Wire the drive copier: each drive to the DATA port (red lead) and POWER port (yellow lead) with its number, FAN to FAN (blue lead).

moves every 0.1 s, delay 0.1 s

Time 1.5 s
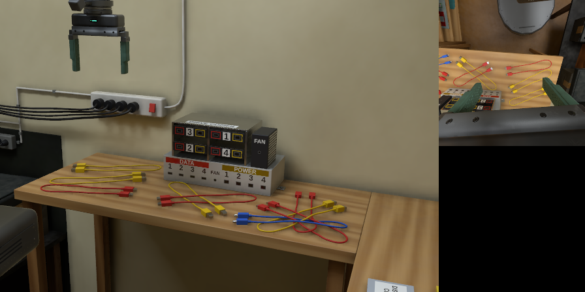C516 R430538548500600500402500521110e375448481

hold
R508502501503501499500
R521505503507502499500
R537509506512503498500
R550513508517504497500
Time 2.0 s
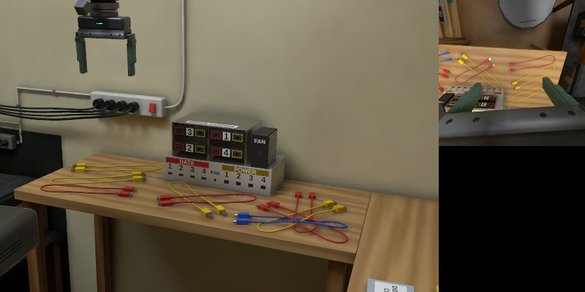C516 R439540549502600510403500523110e377448483

R558515509520505496500
R561515510521506495500
R561515510520506494500
R559515510520506493500
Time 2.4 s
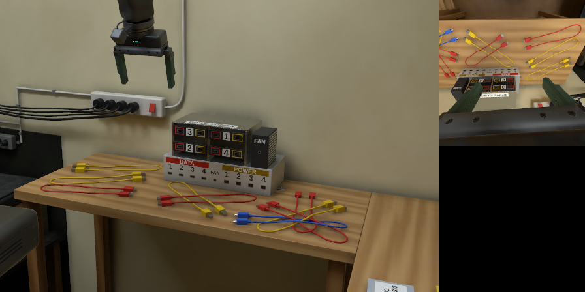C516 R461546552510594534404499530110e383449487

R551513508517505494500
R538509506513504495500
R522505503508502497500
R508501501
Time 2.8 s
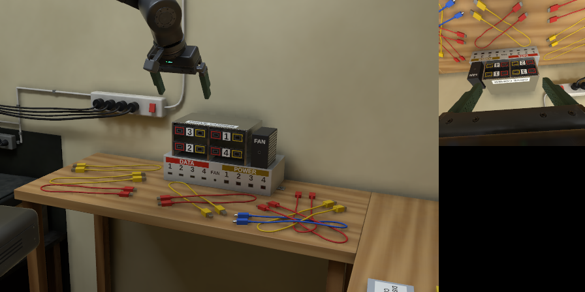C516 R481551554520583552407500536110e396452492

R501499500
hold
hold
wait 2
R497499500
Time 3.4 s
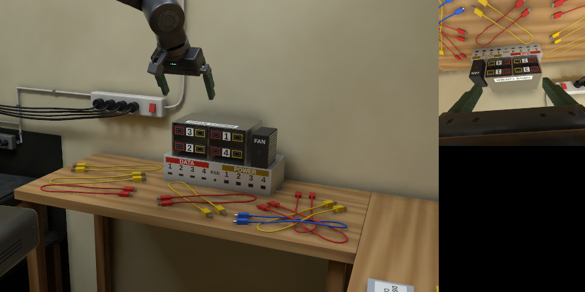C516 R482551554520582553407500536110e397453492

hold
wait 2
R499500500
R498504500e499505500
R498512499e499512499
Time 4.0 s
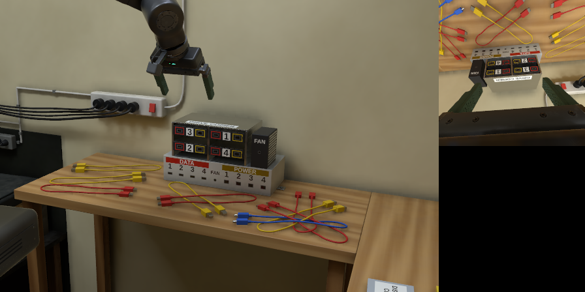C516 R482551554520582553407500536110e397453492

R499519499e500519500
R500524500e502522501
R499526500e502523501
R499524500e501522500
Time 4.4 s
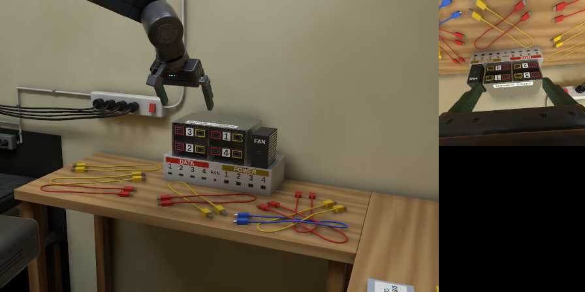C516 R482559554520582553407500536110e397460492

R499521500e500521500
R499519500e499520499
R499519500e499520499
R499519499e499521499
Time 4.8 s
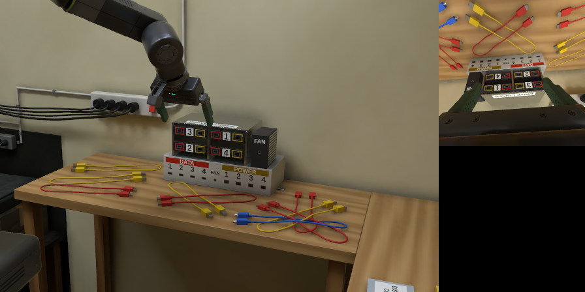C516 R482569554520582553407500536110e398469493

R499517499e498521498
R499510500e497516498
R499503500
hold
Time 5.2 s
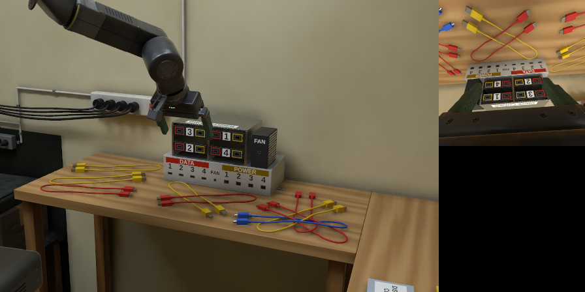C516 R482576554520582553407500536110e397478492

hold
hold
hold
R496505501500492500460
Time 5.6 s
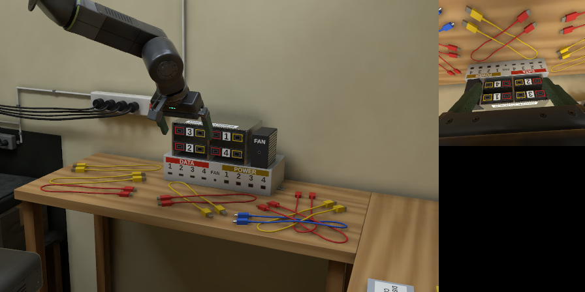C516 R482576554520582553407500536110e397477492

R493511502499482500460
R492515502498474500460
R491516502498469500500
R491516502499467500500
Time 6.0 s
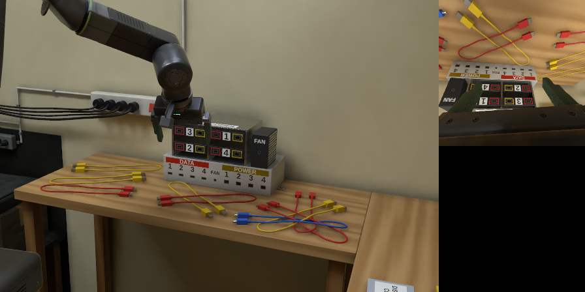C516 R479581555505583555400500508104e402479494

R491516502499467500460
R491516501498467500460
R491515502498466499460
R491515502499466499460
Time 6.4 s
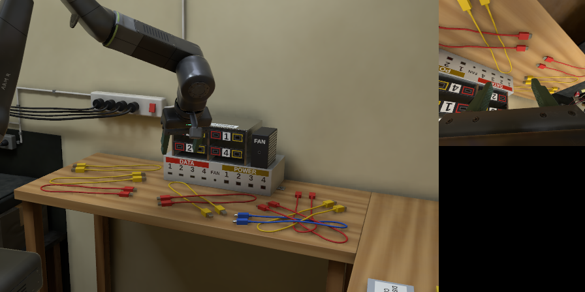C516 R476588556478585549409500460070e414485500

R491515502499467499465
R492515501499467499500
R492515502499467499500
R492515502499468498500
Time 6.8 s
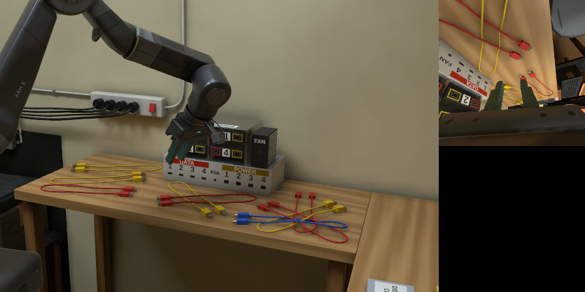C516 R473594557459586532439500421027e423492508

R491515502500469498500
R492515501500470499500
R493516501500471499500
R493517501500472498500
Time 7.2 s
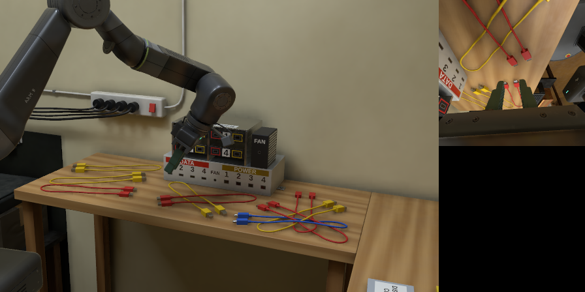C516 R470601558451587510481500402027e428499517

R493518501500474498500
R494520501500479499500
R495520500500486499500
R497513499500493499500
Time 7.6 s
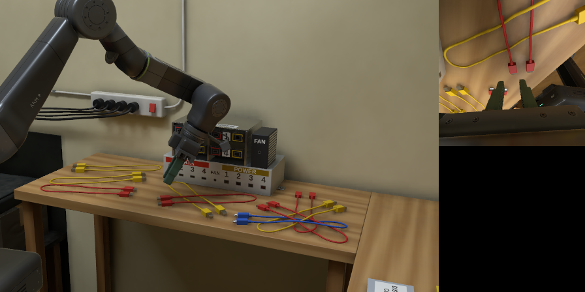C516 R467611559453588492517500401027e429505526

hold
hold
R499499500500500500500
hold
R499500499
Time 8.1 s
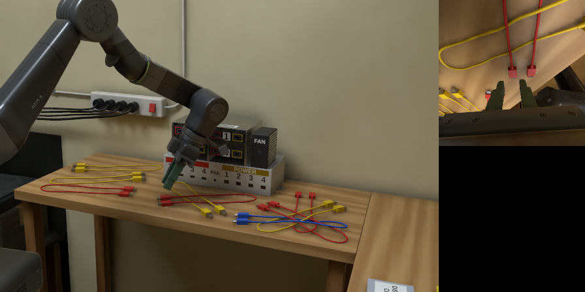C516 R467612559453588491519500402027e429506527

R500507498500499501500
R500515498500499503500
R500518498
R499515498
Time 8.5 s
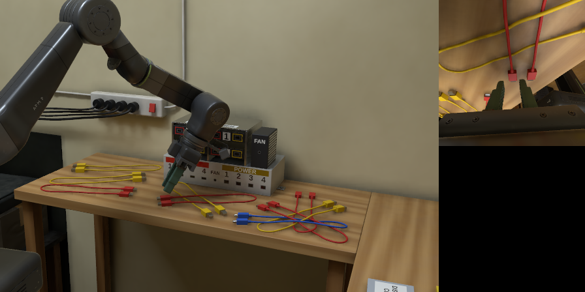C516 R467615559451587490520500402027e431508528

R498508499
hold
hold
R500499499500500500473
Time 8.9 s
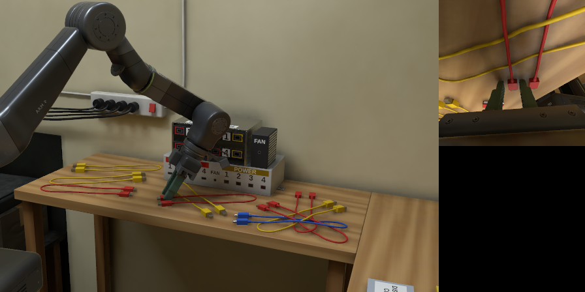C516 R467620559451586490520501402027e433510529

hold
hold
hold
hold
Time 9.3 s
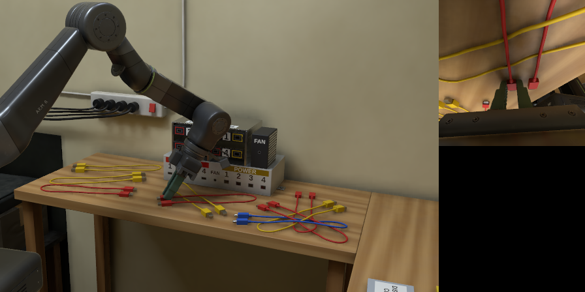C516 R467620559451586490520501402016e433511529

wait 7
R500485500500503500500
R500471502500507500500
R499464507500517500500
R499466511500526501500
R500471513500531501500
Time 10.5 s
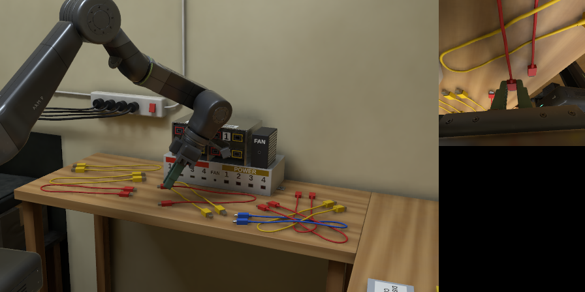C516 R468610560450586496508500400016e430506525

R500477514500532501500
R500482514500532501500
R500486513500532500500
R499489512501533500500
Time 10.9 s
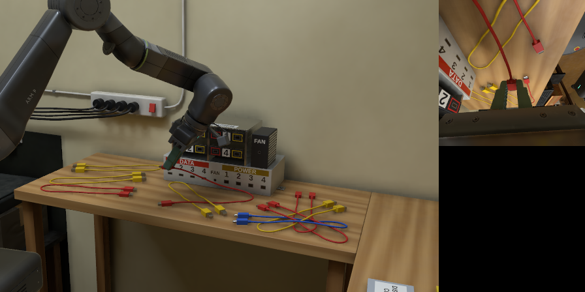C516 R468600566452586519462500407016e427499518

R499492511501533500500
R500496509500532500500
R500500508500532500500
R499504507501532500500
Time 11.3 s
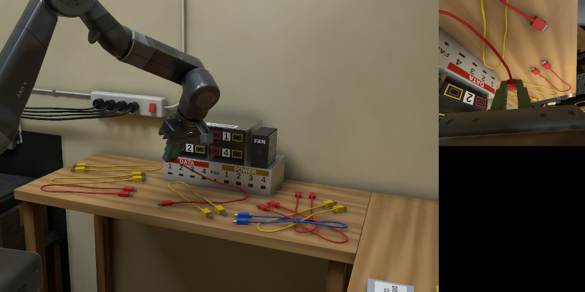C516 R469597571467585540423500436016e420492513

R499506505501532500500
R500509504500532500500
R499513504500531500500
R500515505500530500500
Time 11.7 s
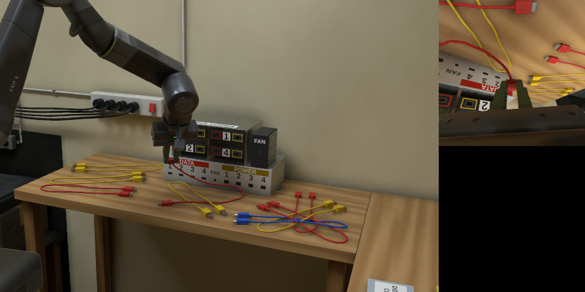C516 R469600574488585552402500478016e414488510

R501517507500529500500
R502519510500527499500
R502521513500524499500
R503521516500516500500
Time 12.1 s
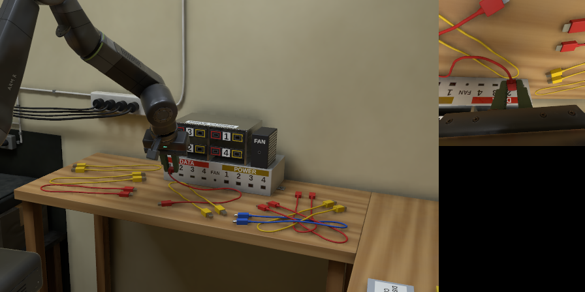C516 R470608577511585552402500521016e410488514

R504518515500508500500
R503510509
hold
hold
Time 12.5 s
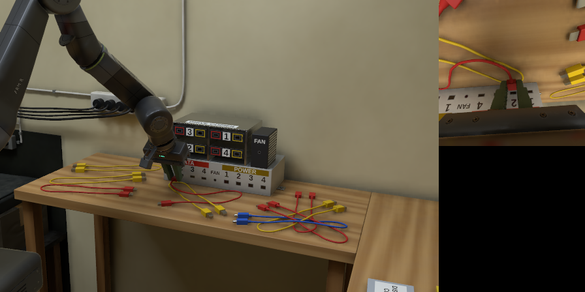C516 R472615583519585549407500536016e412492521

hold
R500499502501501500500
R501499505
R501499506
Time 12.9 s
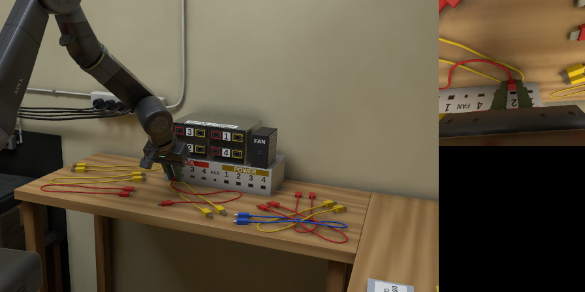C516 R472615583519585550407500536016e412492521

R501498506
R501499505
R501499505
R501499505
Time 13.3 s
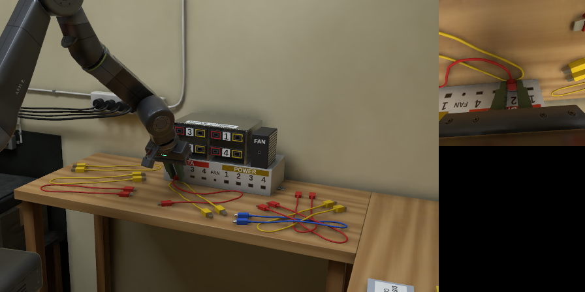C516 R473615586519585550407500536016e413493522

R501500506501500499500
hold
hold
R502500507502500499500
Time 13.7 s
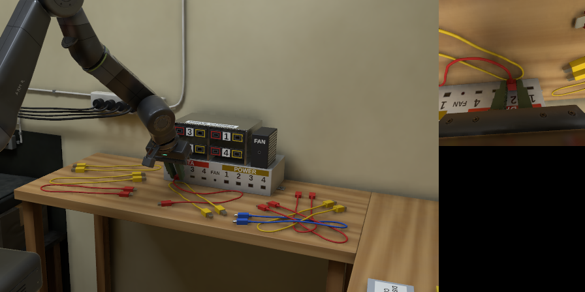C516 R473615587519585550407500536016e413494523

R503501510503500499500
R503501512503500499500
R503501512503500498500
hold
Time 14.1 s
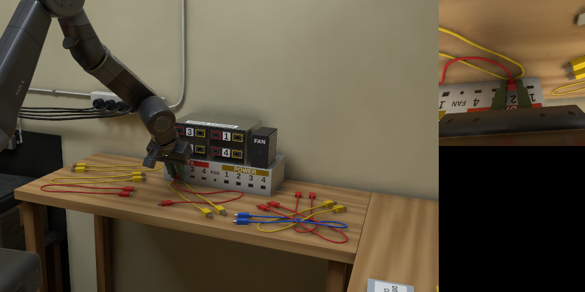C516 R474615588519584551407500536016e413494524

hold
R501500504500500500500
R499499499499500500500
R499499498499500500500
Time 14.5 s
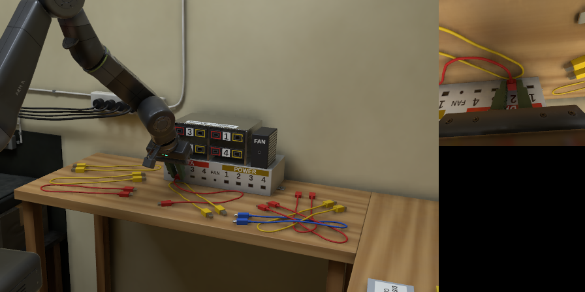C516 R474615588520584550407500536016e413494524

R499499499500500500510
R499499499
hold
hold
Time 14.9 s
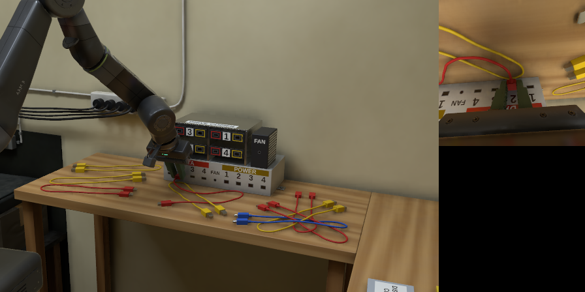C516 R474615588520584550407500536016e413494524

hold
hold
R498488490500503500500
R498478481500508500500
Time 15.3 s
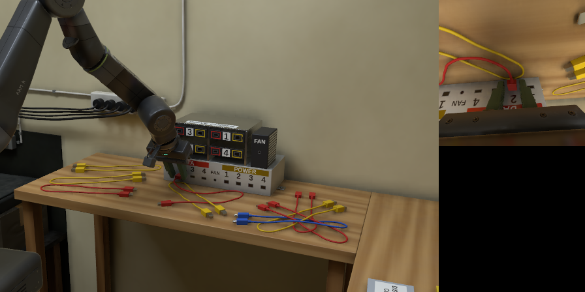C516 R474614586520585549407500538026e412493522

R502478476500515500500
R507484477500522499500
R509489479501524499500
R509492483501521499500
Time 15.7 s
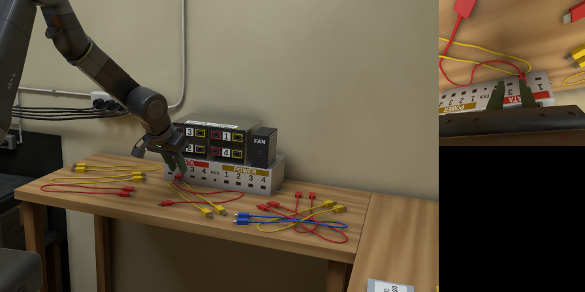C516 R475607578532584543419500559026e407488517

R509496486501519499500
R508496488501519499500
R508497488501519499500
R509497487501520499500
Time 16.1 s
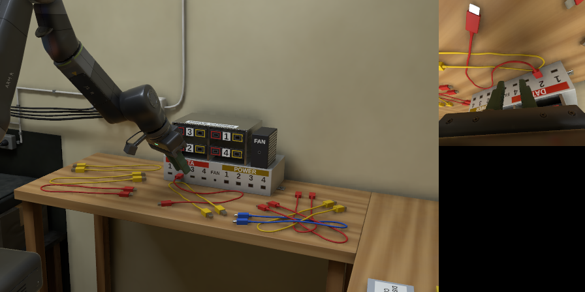C516 R479605571545584532441500581026e406487516

R510498487501521499500
R512498486501524499500
R514499483501529499500
R516499481501532499500
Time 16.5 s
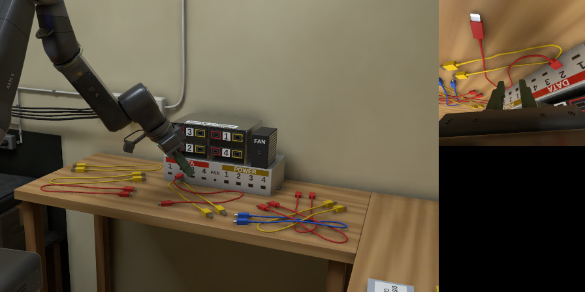C516 R484605564554583515474500596026e407488516

R516500480501533498500
R516500480500533498500
R516500480500534499500
R516499480500533499500
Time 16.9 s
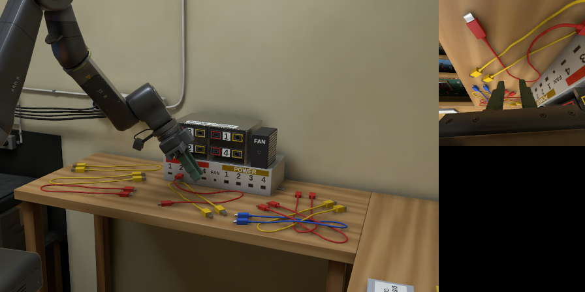C516 R490605557557582491516500599026e409490520

R515500480499533499500
R515500480499532499500
R515501481499531499500
R514503482499529499500
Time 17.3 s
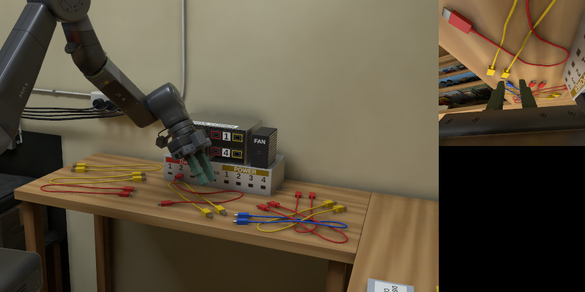C516 R496605548547581465560500580026e415496526

R513505483499528499500
R511509485499524499500
R508514489499517499500
R504512493500510499500
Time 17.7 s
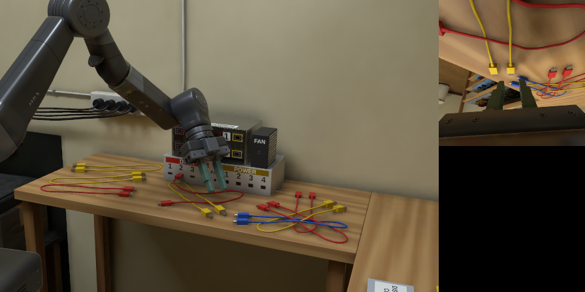C516 R502610541530580448587500550026e426506530

R501505497
R499500499500501500500
hold
hold
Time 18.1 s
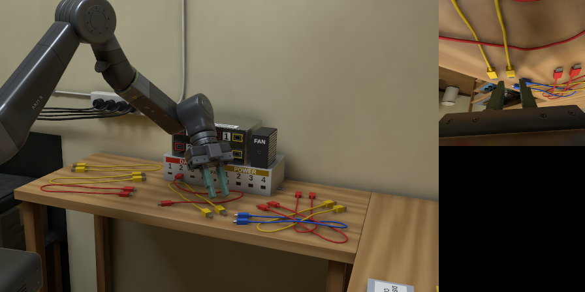C516 R502612541528580447589500546026e427507531

R499505499501499500500
R499513498502499501500
R499518498502499502500
R499517499
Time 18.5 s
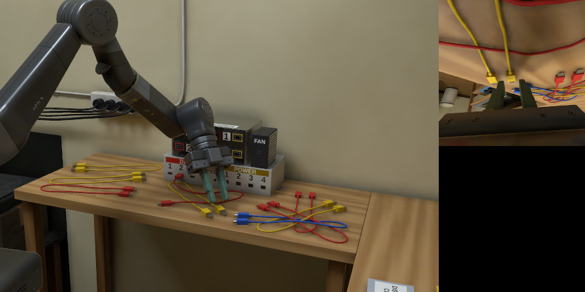C516 R502615540527581448588500547026e428508531

R499512499
hold
hold
R499499500500500500474
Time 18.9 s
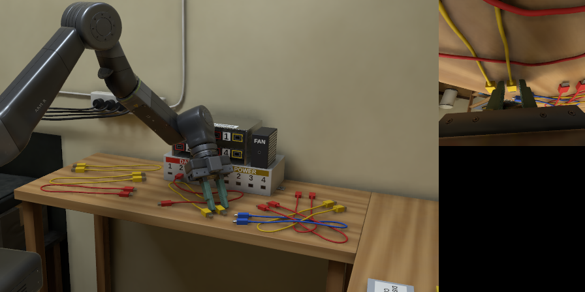C516 R502620540527582449588500547026e430511533

hold
hold
hold
hold
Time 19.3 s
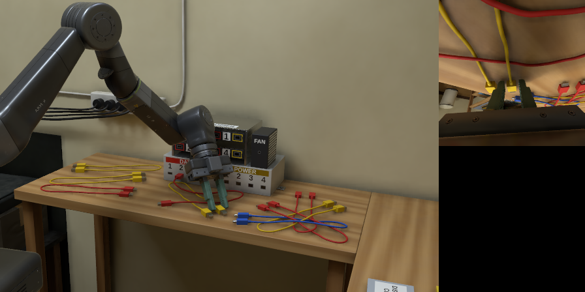C516 R502620540527582449588501547016e430511533

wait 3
R500484501500496500500
R500470503500491500500
R501463508500481499500
R503466513499472499500
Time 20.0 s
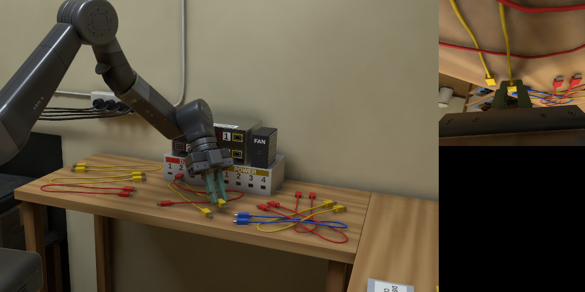C516 R503614541530582451585501553016e427507531

R504472515499467498500
R504479516500466498500
R504483515500466499500
R504486514500466499500
